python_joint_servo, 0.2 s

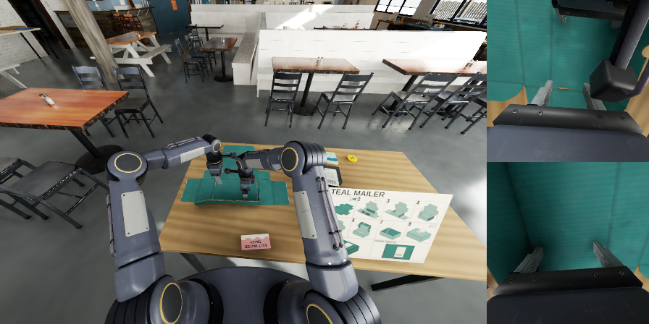R joints -19 66 0 74 -25 50 -51, 546 -9 19, 0 0 -100, 100 -3 0, 100. L joints 15 63 43 72 -58 70 -54, 585 123 81, 0 -8 -100, -100 3 0, 61. Torso joints 508. Base. Head 0 46. Camera 55 1 743, 69 0 -72, 0 -100 0
right.servo_j([-0.337, 1.151, -0.003, 1.284, -0.436, 0.872, -0.896])
right.gripper.move(0.100)
left.servo_j([0.262, 1.099, 0.744, 1.256, -1.007, 1.224, -0.937])
left.gripper.move(0.061)
torso.move(0.508)
base.move(0.000, 0.000, 0.000)
head.move(0.002, 0.801)

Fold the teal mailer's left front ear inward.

right.servo_j([-0.327, 1.184, -0.006, 1.271, -0.440, 0.853, -0.897])
left.servo_j([0.330, 0.959, 0.761, 1.455, -0.981, 1.199, -0.884])
left.gripper.move(0.021)
head.move(0.003, 0.801)
